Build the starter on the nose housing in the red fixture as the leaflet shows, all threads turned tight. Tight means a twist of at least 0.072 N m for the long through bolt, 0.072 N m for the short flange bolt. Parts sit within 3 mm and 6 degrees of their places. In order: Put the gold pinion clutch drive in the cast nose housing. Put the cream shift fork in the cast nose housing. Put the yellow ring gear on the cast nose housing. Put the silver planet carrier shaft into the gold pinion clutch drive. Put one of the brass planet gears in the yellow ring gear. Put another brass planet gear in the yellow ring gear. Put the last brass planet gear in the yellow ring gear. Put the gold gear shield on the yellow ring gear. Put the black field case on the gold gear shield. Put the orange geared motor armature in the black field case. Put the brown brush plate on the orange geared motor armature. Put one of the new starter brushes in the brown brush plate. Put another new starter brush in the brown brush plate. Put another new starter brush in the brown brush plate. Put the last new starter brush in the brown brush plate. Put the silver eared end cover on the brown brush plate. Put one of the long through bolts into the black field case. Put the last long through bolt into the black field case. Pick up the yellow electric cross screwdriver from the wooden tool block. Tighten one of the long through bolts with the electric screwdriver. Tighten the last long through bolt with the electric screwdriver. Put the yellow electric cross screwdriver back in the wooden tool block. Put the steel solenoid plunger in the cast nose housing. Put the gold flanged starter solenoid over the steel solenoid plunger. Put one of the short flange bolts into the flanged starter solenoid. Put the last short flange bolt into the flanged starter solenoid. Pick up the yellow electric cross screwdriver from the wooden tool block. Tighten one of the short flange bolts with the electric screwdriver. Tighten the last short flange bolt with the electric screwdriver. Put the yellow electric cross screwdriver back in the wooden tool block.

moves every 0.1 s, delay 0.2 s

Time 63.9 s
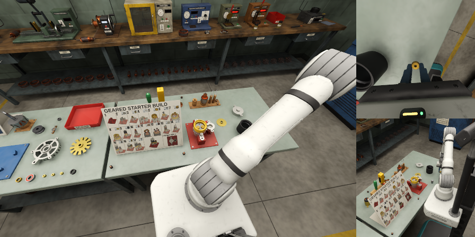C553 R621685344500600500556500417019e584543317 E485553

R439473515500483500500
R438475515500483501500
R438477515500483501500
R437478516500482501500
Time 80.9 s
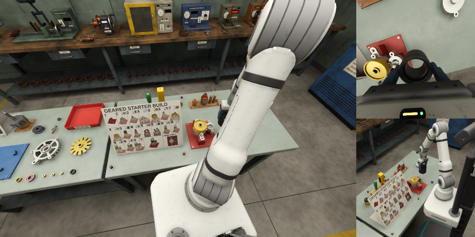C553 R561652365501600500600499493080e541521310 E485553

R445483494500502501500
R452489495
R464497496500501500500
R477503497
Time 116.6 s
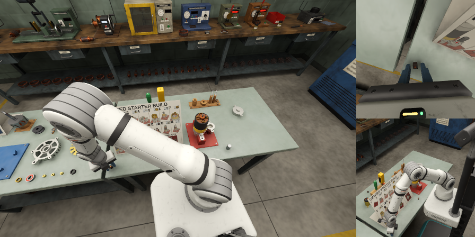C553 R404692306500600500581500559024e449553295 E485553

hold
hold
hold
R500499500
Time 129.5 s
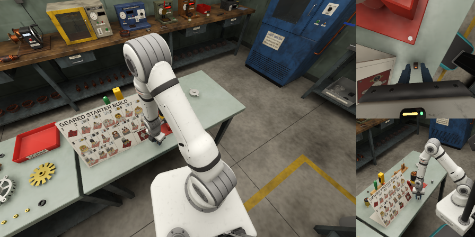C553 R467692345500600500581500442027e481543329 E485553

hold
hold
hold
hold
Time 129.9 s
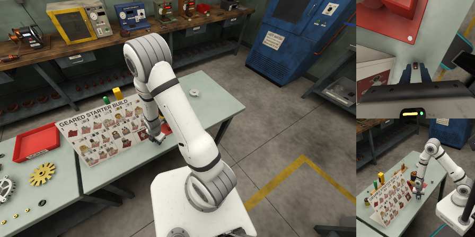C553 R467692345500600500581500442014e481543329 E485553

hold
R500495500
R500487500
R501475503500501500500
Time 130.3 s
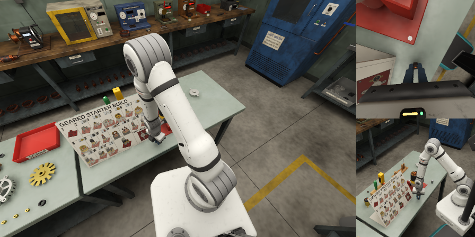C553 R467692345500600500581500442011e481543329 E485553

R501464506500502500500
R502454513500504500500
R503448519500506500500
R504445526500508500500
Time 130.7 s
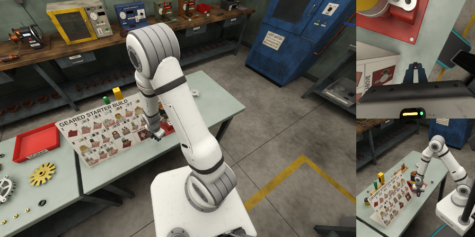C553 R467679347500600500580500439011e489534322 E485553

R504446530500509500500
R505448535500511500500
R505451538500512499500
R506454540500512499500
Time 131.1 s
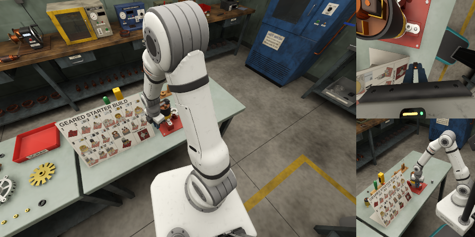C553 R469657359499600500571501430011e501524313 E485553

R505458541500512500500
R506465539500512500500
R505473536500511500500
R504485528500509500500
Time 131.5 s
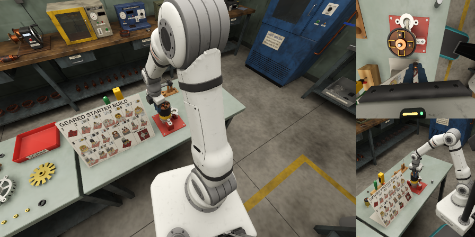C553 R471638377500600500557500418011e506523312 E485553

R503497519501506500500
R502504511501503500500
hold
hold
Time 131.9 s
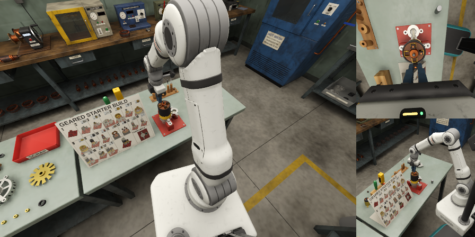C553 R472637384500600500551501414011e506524316 E485553

hold
hold
hold
R500508499500501499500
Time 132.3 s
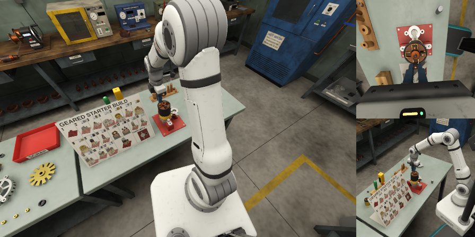C553 R472637384500600501551501414011e506525316 E485553

R500515498
R499519499
R500515500
R500512500
R500509500
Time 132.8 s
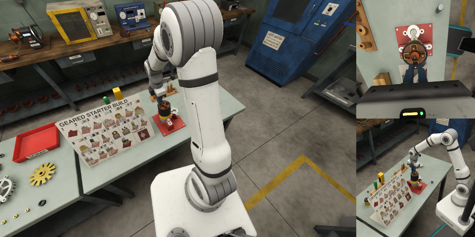C553 R472643384501600500550500413011e505527319 E485553

R500506500
hold
hold
hold
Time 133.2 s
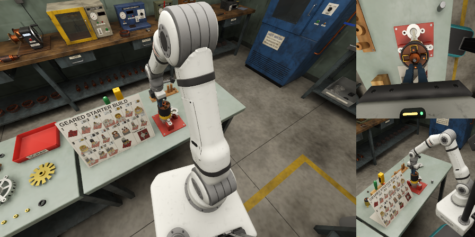C553 R472646384500600501550500413011e504527320 E485553

R500499500500500500510
R500499500500500500508
hold
hold
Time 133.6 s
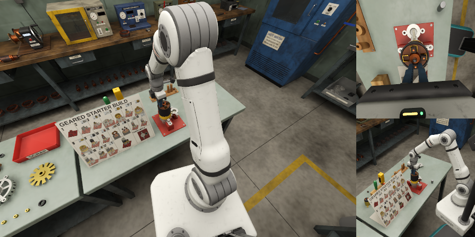C553 R472646384500600501550500413021e504527320 E485553

hold
hold
R500495500
R500487500
R500475500
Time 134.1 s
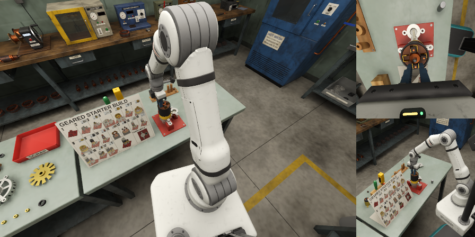C553 R472646384500600501550500413019e504527320 E485553

R500463499
R500456500
R500457500499500500500
R500465500
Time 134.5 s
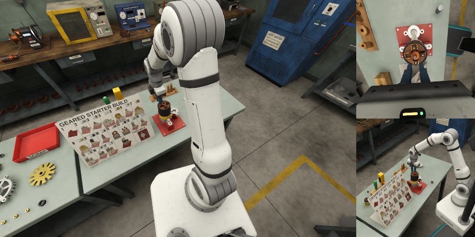C553 R472632384500600501550501413019e507523314 E485553

R500474500
R500484500
R500493500
hold
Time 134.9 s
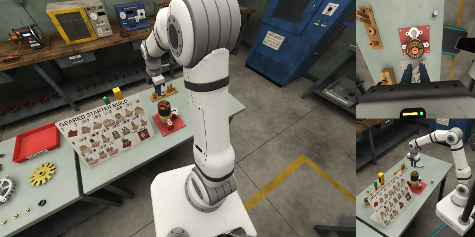C553 R472621384500600500550500413019e509521310 E485553

R500500500
hold
hold
hold
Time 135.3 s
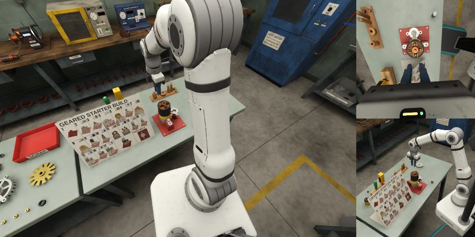C553 R472621384500600500550500413019e509521310 E485553

B500500503
B500500510
B500500523
R499500499 B500500538
B500501553
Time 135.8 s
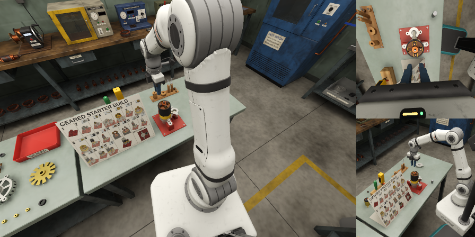C553 R472621384500600500550500413019e509521309 E485553

B501501568
R499500500 B501502581
B501503593
R499499499500499500500 B502504603
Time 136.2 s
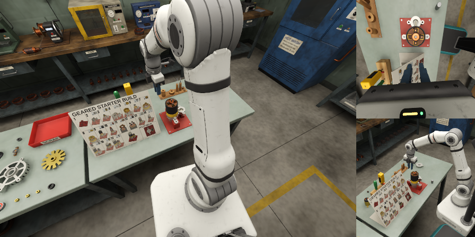C553 R472621383500600500550500413019e509521309 E485553

B501505609
B501507612
B502509613
R499501500 B504512609
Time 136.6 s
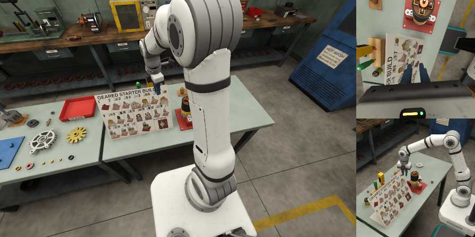C553 R471620383500600500551500414019e509521310 E485553

B501510603
B498510598
B498515586
B498518578
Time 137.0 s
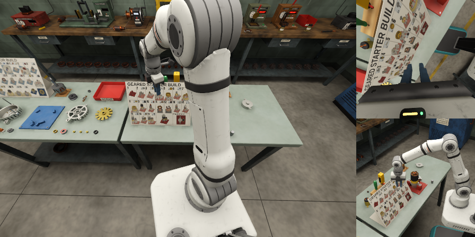C553 R471620383500600500550500414019e509521311 E485553

B499517576
R503497498 B503520566
B505521546
R499502503 B504519528
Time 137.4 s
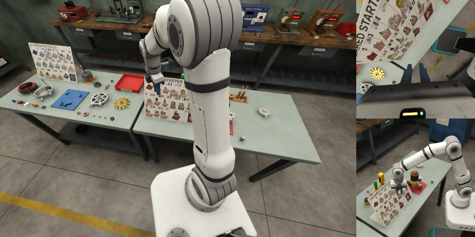C553 R471620384500600500551500414019e508521310 E485553

R504498499500501501500
R502499499
hold
R501500501
